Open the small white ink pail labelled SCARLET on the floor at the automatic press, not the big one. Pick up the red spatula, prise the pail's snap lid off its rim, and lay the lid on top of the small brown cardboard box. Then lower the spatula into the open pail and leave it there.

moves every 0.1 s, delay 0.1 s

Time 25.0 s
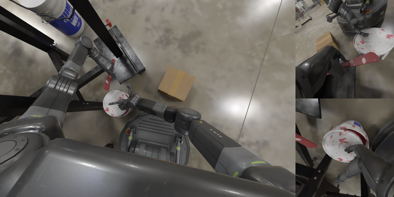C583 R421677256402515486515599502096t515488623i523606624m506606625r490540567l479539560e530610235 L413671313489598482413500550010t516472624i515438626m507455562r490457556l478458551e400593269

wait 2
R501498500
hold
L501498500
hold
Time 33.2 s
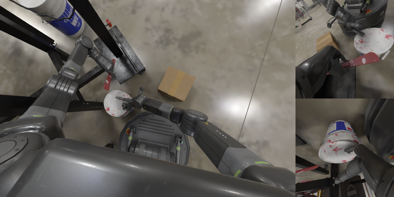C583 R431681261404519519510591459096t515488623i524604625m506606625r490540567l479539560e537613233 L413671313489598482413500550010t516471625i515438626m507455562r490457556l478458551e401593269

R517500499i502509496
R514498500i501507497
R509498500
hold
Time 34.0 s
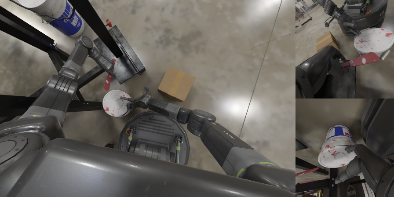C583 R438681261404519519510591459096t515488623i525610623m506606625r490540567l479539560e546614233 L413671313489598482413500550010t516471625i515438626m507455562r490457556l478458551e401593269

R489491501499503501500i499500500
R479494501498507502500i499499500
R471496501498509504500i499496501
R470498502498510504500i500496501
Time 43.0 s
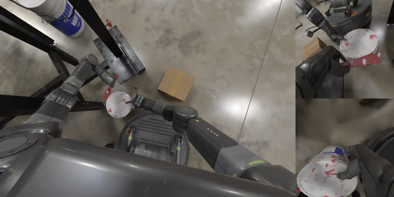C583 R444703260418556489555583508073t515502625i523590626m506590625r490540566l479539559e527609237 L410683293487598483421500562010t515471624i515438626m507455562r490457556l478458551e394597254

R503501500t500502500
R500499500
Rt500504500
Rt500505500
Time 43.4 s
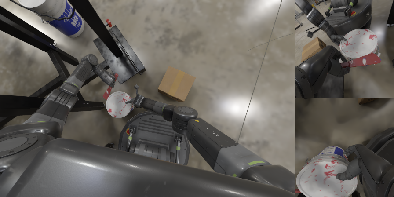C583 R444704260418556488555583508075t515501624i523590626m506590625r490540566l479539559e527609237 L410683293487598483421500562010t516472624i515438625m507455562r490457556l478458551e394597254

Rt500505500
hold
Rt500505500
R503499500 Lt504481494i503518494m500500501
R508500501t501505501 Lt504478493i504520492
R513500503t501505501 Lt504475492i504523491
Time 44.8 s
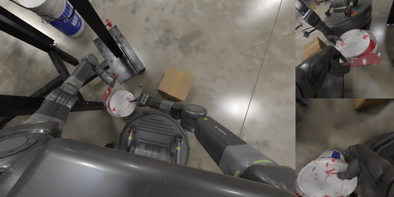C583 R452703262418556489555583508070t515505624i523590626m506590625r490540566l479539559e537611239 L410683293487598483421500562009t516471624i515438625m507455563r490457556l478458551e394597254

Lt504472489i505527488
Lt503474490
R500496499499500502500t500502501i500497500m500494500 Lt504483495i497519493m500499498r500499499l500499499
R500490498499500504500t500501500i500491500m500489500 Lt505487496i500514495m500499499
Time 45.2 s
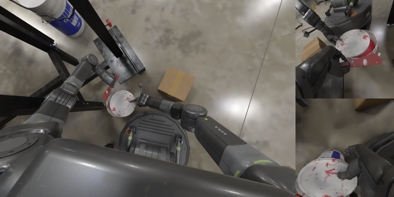C583 R452703262418556488555583508070t515505624i523590626m506590625r490540566l479539559e537611239 L410683293487598483421500562009t516471624i517438626m507455563r490457556l478458551e394597254

R501485497499500506500i500490500m500488500 Lt504486496
R500483497499500507500t500499500i500490500m500488500 Lt504483495i502516494m500501501r499500500l500500501
R500486497499500506500i500489500m500488500 Lt504480494i503519493
Rt500499500i500488500m500488500 Lt504477492i504522491r500501501
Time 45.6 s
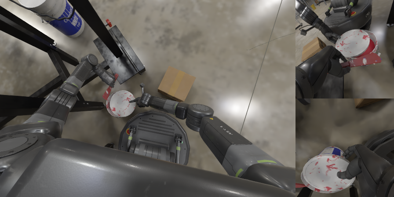C583 R452697261414549488548587506056t515506624i523578626m506575626r490540566l479539559e543611239 L410683293487598483421500562010t517471624i516438625m507455562r490456555l478457550e394597254

Ri500488500m500494500 Lt504474491i504524490l501501500
Rm500496500 Lt504471489i504527488
Ri500493500m500494500 Lt503479493i502520492
Ri500493500 Lt504477492i503521492
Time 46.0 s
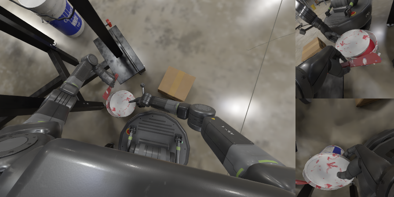C583 R452696260413547487547588506045t515505624i523565626m506565626r490540566l479539559e545612239 L410683293487598483421500562009t516471624i515438625m507455562r490457556l478458551e394597254

Ri500493499m500494499 Lt504474491i504524490
Ri500493499m500494499 Lt505471489i505527488
Ri500494500m500495500 Lt505470488i505528487
Ri500495500m500496500
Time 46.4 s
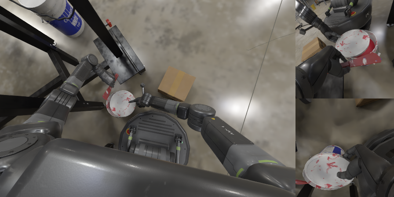C583 R452696260413547487547588506036t515505624i524556625m506557625r490540566l479539559e545612239 L410683293487598483421500562009t517471624i515438625m507455562r490457556l478458551e394597254

Ri500495500m500495500
Rm500495500 Lt504474490i503526489
Rt500509500i499496499m500498499 Lt503482495i501518494
Rt500517499i499494498m500496498r500500498l500500498 Lt502487497i500514496
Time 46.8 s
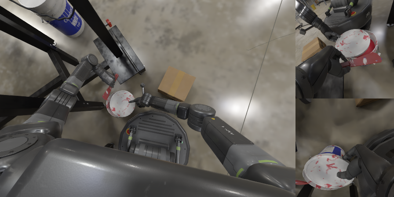C583 R452696260413547487547588506031t515506624i524551626m506552625r490540566l479539559e545612239 L410683293487598483421500562009t518471624i517438626m507455562r490457556l478458551e394597254

Rt501523498i498492497m499493497r500500497l501500497 Lt502485496i501515495
Rt501520497i498493497m499492497r500500497 Lt503481494i502518493
Rt501514497r500500497l501501497 Lt503478493i503521492
Rt500509498i499494498m500493499r500500497 Lt504475491i504523490
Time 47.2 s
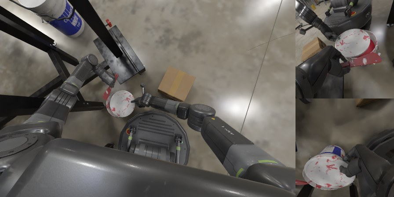C583 R452696260413547487547588506002t516527623i522544623m506545622r490540563l479539557e545612239 L410683293487598483421500562010t517471624i515438626m507455562r490457556l478458551e394597254

Rr500500497l500500498 Lt504473490i505525489
Rt500510498m499494498r500500497l500500498 Lt505470488i506528487
Rt501513497l500500498
Rt501514497r500501497l500501498
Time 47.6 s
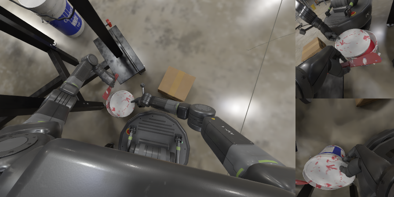C583 R452696260413547487547588506001t516527623i523543623m507543623r490540559l479540553e545612239 L410683293487598483421500562009t517471624i515438625m507455562r490457556l478458551e394597254

Rl500501498
R500490500501500500500
R500474500t502514497r500501499l500501499
R500460500
R501454500500500500500
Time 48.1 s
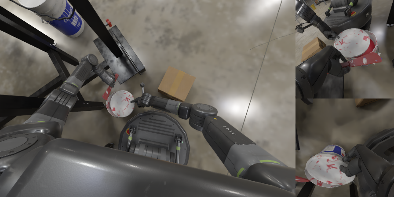C583 R452692260413547488547588507000t516528623i523543623m507543624r490541557l478541551e548612240 L410683293487598483421500562009t517471624i515438625m507455562r490457556l478458551e394597254

R502452500m498495497r499502499
R503451501
R513456502500502501500
R529466505500504501500
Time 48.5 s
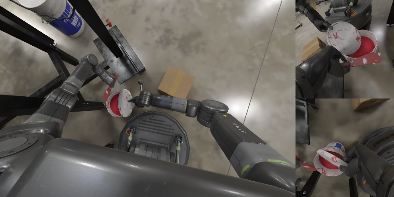C583 R453670261413547488547588507000t516528624i523542623m505542623r490543556l478542551e558609245 L410683293487598483421500562009t517471624i515438625m507455562r490457556l478458551e394597254

R544480507500506500500
R553491508500508500500
R556498509500508501500 Lt504471488
R558501509500508501500
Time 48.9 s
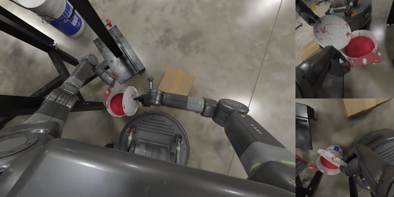C583 R472663264412548497548588502000t516528624i523542623m505541623r490543556l478542551e578606241 L410683293487598483421500562009t517471624i515438625m507455562r490457556l478458551e394597254

R557501510500508501500
R556501509500509500500
R557500509500509500500
R557500509500508500500
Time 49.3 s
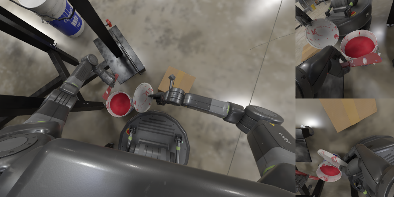C582 R495663269412547508547588496000t516528624i523542623m505541623r490543556l478542551e596600233 L409683293487598483421500562009t517471624i515438625m507455562r490457556l478458551e394597254

R557501510500508501500e538476484
R557501509500509501500t501514496m500497498e535474484
R557501509500509500500
R557500510500508500500
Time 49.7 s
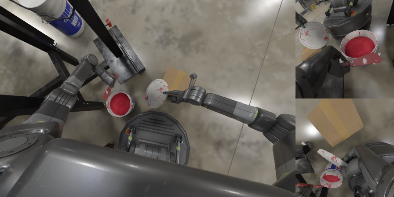C582 R516664272413547517546588491000t516528624i523542623m505541622r490543556l478542551e608592228 L409683293487598483421500562009t517471624i515438625m507455562r490457556l478458551e394597254

R557501510500508500500
R557501510501508500500
R557501509501509500500
R556500509500509500500
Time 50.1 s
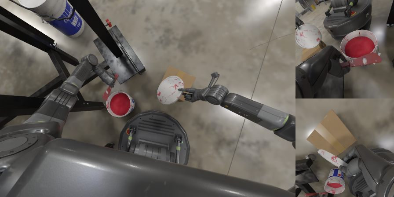C582 R540665277416547527545588485000t516528624i523542623m504541622r490543556l478542551e618582220 L409683293487598483421500562009t517471624i515438625m507455562r490457556l478458551e394597254

R554503509500508500500
R553508509500508500500e508485495 Lt503471489
R542515507500506500500
R526520504500504500500
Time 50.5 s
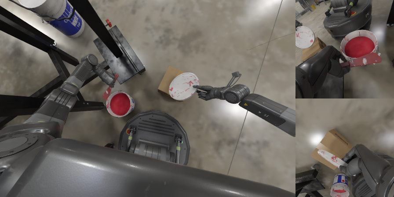C582 R563667281420547537543588480000t516528624i523542623m504541622r490543556l478542551e624574216 L409683293487598483421500562009t517471624i515438625m507455562r490457556l478458551e394597255

R510518501
R503508500t500515496m501496498
hold
hold
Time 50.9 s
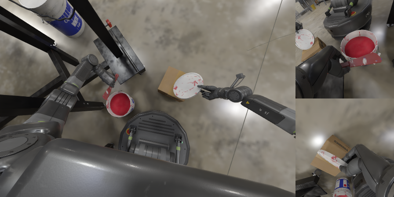C582 R570674283421547540542588479000t516528624i523542623m504541622r490543556l478542551e623576217 L409683293487598483421500562009t516471624i515438625m507455562r490457556l478458551e394597255

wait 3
R499499499
Rt500515495i497495498m501495497
R499499500
hold
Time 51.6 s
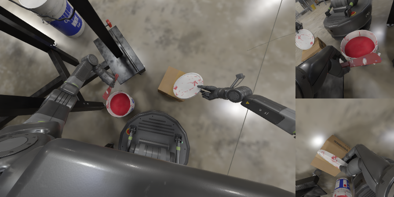C582 R570674282421547540542588478000t516528624i522542623m505541622r490543556l478542551e623576217 L409683293487598483421500562009t516471624i515438625m507455562r490457556l478458551e394597255

Ri499497498m500497498
R501500499
R507510495
R513520491
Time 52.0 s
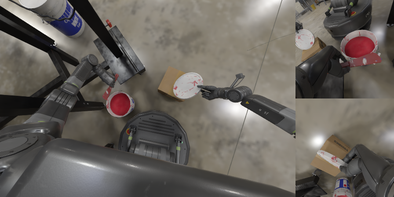C582 R570674283421547540542588479000t515528624i522541622m505541622r490543556l478542551e623576217 L409683293487598483421500562009t516471624i515438625m507455562r490457556l478458551e394597255

R517527489
R517528491
R510529494
R501529498
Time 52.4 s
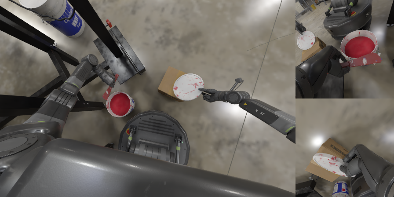C582 R576684279421547540542588479000t515528624i522541622m505542623r490543556l478542551e620580216 L409683293487598483421500562009t516471624i515438625m507455562r490457556l478458551e394597255

R491525503
R486521507
R483519508
R485518507i499497499m500494497
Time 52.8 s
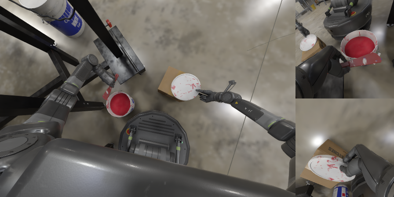C582 R574695280421547540541588479000t515528623i522542623m505543623r490543556l478542551e614589218 L409683293487598483421500562009t516471624i515438625m507455562r490457556l478458551e394597255

R489517505
R494515503t501511497i499497499m500496497
R498509501t500503499i499498499m499498498
Rt500499500i499499499m499500499
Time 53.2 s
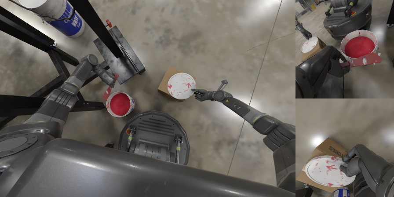C582 R569703282421547540541588479001t515528623i523544623m506543624r490543556l478542551e607595221 L409683293487598483421500562009t516471624i515438625m507455562r490457556l478458551e394597255

Rt499498500i499500500m499501500
Rt500498500i500501500m500502500
Rt500498500i500501501m500502500
Rt500495500i501507501m500508500r500499501l500499501
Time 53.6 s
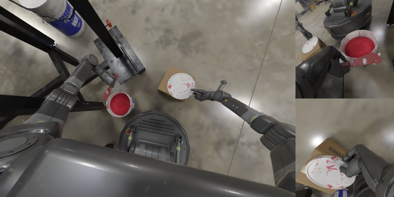C582 R569704282421547540542588479004t515525623i523545624m505545624r490543556l478542551e606596222 L409683293487598483421500562009t516471624i515438625m507455562r490457556l478458551e394597255

Ri502516501m500517501r500499502l500500503
Rt500498501i501516501r500498506l500499504
Rt500502501i501512501m501511501r500499504l501497504
Rt500504501i499508500r500499507l501498505
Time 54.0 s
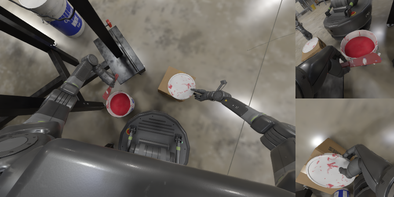C582 R569704282421547540542588479023t515521624i524559625m505560624r490542559l478541554e606596222 L409683293487598483421500562009t516471624i515438625m507455562r490457556l478458551e394597255

Rt500505500i499503500
Rt500505500r500499503
Rt500504500i500499500r500500501l501500501
Rr500500501
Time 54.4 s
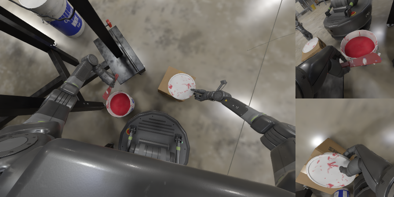C582 R569704282421547540542588479023t515526624i523565625m506564625r490540565l478539558e606596222 L409683293487598483421500562009t516471624i515438625m507455562r490457556l478458551e394597255

R501499499l500500501 L501497501
R509499495 L503489507
R518497491 L508481514
R522489489 L517478515500499500500
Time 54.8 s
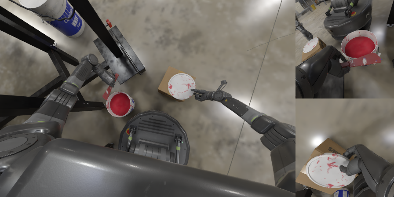C582 R571704282421547540542588479021t515529624i523565625m506564625r490540566l478539559e607596221 L410682294487598483421500562009t516471624i515438625m507455562r490457556l478458551e394597255

R519479490 L528482511499499501500t501478493i504522492
R516467492 L540490503497498502500t500486496i502513495r500499499
R512459494 L548497495497498502500i502513496
R508461495 L551502490497498502500
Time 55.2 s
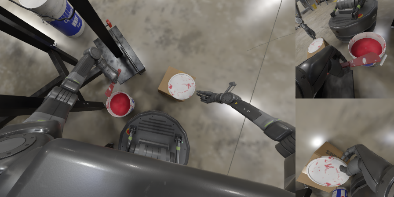C582 R579696278422547540542588478021t515529624i523565625m506564625r490540566l478539560e614589216 L421675299486597481420500561010t517471624i515438625m507455562r490457556l478458551e397598258

R506469496e517476495 L550502490497498502500t501486496
R503483498 L542501492497498502500
L533500494498498501500
L517499497
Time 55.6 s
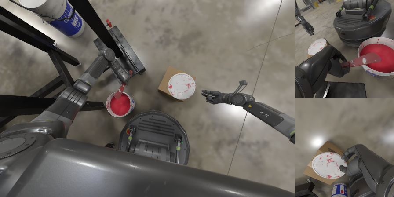C582 R582683276422547540542588478021t515529624i523565625m506564625r490540566l478539560e622578213 L442676294483596476419500558010t516471624i515437626m507455562r490456555l478458550e406603258

L506499499
L500499500500500500500
hold
hold
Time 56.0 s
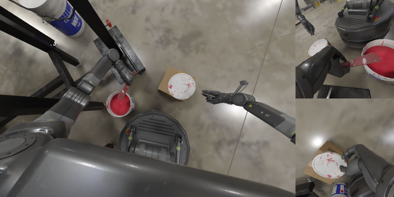C582 R581683276421547540542588478021t515529624i523565625m506564625r490540566l478539560e622578213 L445676294483595475418500557010t516471624i515437626m507455562r490456555l478458550e406604258

L499499499
L495503493
L488510483
L482515474
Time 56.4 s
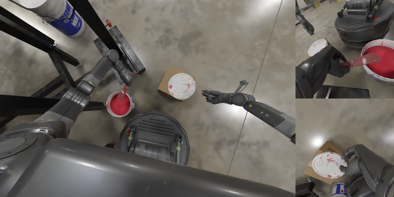C582 R581683276421547540542588479021t515529624i523565625m506564625r490540566l478539560e622578213 L444677292483595475418500557010t516471624i515437626m507455562r490456555l478458550e406604257

L479517471
L479518471
L478518470
L479518471501500500500
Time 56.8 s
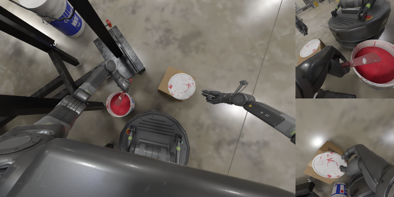C582 R581683276421547540542588479021t515529624i523565625m506564625r490540566l478539560e622578213 L435685280483595475418500557010t516471624i515437626m507455562r490456555l478458550e400604249

L480517472
L484517477
L488515483
L492513489t500487497i502515495r499500500
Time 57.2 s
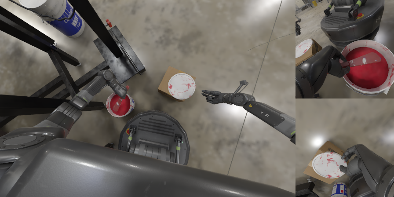C582 R582683276421547540542588479021t515529624i523565625m506564625r490540566l478539560e622578213 L428693270483596476418500557010t516471624i515437626m507455562r490456555l478458550e396604241

L494512491
L496509494t500493499i501508498
Lt500499500i500499500r501500500
Lt501500499
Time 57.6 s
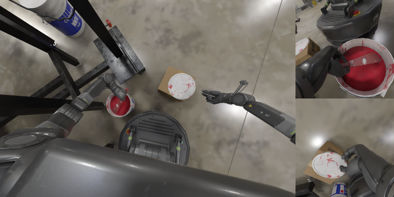C582 R582683276421547540542588479021t515529624i523565625m506564625r490540566l478539560e622578213 L425697267483596476418500557011t516472625i515438626m507455562r490457555l478458550e396605239

Lt501501499i500498500
Lt501502500i500498500
Lt500502500i500497500
Lt499507500i500491500m500501504r499500503l501502502
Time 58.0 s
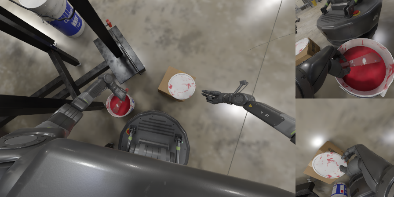C582 R581683276421547540542588479021t515529624i523565625m506564625r490540566l478539560e622578213 L425697267483596476418500557014t517474624i515435626m507455562r491457555l478458550e396605239

Lt499508500i500491500m500501506r499501504l500502505
Lt499505500m500500507r500503507l500501504
Lm500500506r500501504l500501506
Lm500500505r500500502
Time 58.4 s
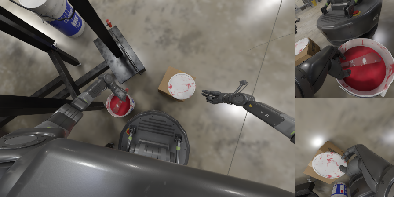C582 R581683276421547540542588479021t515529624i523565625m506564625r490540566l478539560e622578213 L426697267483596476418500557025t516481624i515425626m507456569r490459561l478460555e396605239

Lr500500502
Lm500500502l501500502
Lr500500502
Lr500500502
hold
Lr500501501
